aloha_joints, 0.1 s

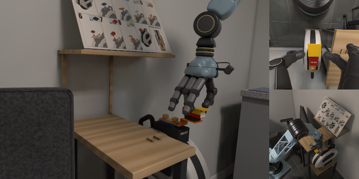R joints 48 30 36 126 -29 32 -66, 554 -144 897, 1 4 -100, 25 97 4, 57, tips 0 -40 164, 30 107 170, 0 40 167, -30 107 170. Torso joints 488. Base. Camera 307 559 1059, 60 -79 -15, -79 -61 3
[0.831, 0.532, 0.620, 2.194, -0.501, 0.554, -1.160, 0.38, 0.000, -0.040, 0.164, 0.030, 0.107, 0.170, 0.000, 0.040, 0.167, -0.030, 0.107, 0.170, 0.488, 0.000, 0.000, 0.000]

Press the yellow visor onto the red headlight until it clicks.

[0.857, 0.501, 0.656, 2.186, -0.464, 0.594, -1.187, 0.47, 0.000, -0.048, 0.176, 0.030, 0.122, 0.159, 0.000, 0.048, 0.178, -0.030, 0.122, 0.159, 0.488, 0.000, 0.000, 0.000]
